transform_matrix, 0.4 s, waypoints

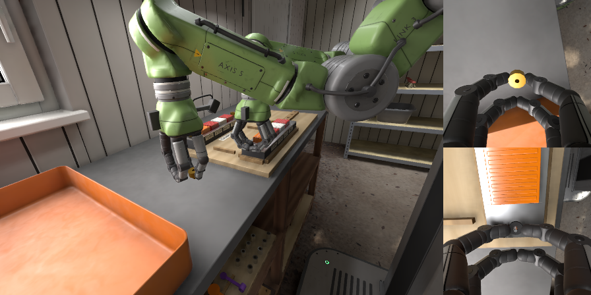R 387 164 905, 0 0 -100, -100 2 0, 12, tips 19 -15 132, 18 13 131, -18 7 130, -18 -7 130. L 418 406 947, 0 0 -100, -93 37 0, 17, tips 18 16 146, 18 -17 147, -18 -5 143, -18 6 143. Base. Camera 156 652 1152, 52 -75 -40, -83 -55 -6
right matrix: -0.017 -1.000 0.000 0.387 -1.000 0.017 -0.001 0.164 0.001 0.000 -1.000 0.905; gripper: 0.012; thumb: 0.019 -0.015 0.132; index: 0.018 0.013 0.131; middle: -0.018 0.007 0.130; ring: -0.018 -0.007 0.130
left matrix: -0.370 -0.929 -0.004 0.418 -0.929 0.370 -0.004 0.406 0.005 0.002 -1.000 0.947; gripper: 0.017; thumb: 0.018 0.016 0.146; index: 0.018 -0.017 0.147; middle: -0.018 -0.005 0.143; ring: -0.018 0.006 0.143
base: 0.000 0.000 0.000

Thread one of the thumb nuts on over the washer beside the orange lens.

right matrix: -0.017 -1.000 0.000 0.387 -1.000 0.017 -0.001 0.164 0.001 0.000 -1.000 0.914; gripper: 0.026; thumb: 0.019 -0.021 0.130; index: 0.018 0.021 0.130; middle: -0.018 0.018 0.130; ring: -0.018 -0.019 0.130
left gripper: 0.002; thumb: 0.018 -0.005 0.137; index: 0.018 0.014 0.132; middle: -0.018 0.012 0.133; ring: -0.018 -0.011 0.133
